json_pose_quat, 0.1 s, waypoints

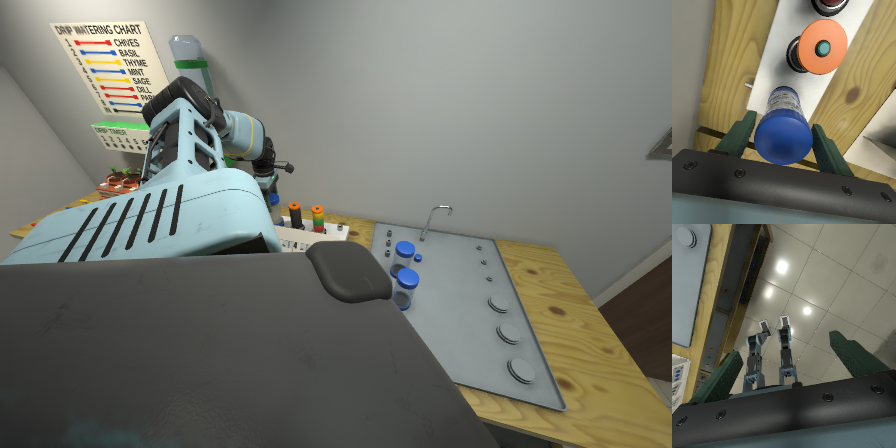R 325 -168 348, 0 0 -100, 0 -100 0, 110. L 182 809 139, 2 0 -100, -48 -88 -1, 68. Base. Head 66 39. Camera 115 78 607, 32 71 -63, 91 -41 0
{"right": {"position": [0.325, -0.168, 0.348], "rotation": [0.001, -1.000, 0.000, -0.002], "gripper": 0.110}, "left": {"position": [0.182, 0.809, 0.139], "rotation": [0.002, -0.968, 0.249, -0.009], "gripper": 0.068}, "base": [0.000, 0.000, 0.000], "head": [1.151, 0.686]}

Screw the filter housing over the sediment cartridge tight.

{"right": {"rotation": [0.001, -1.000, 0.000, -0.001]}, "left": {"position": [0.181, 0.809, 0.139], "gripper": 0.049}, "head": [1.144, 0.686]}
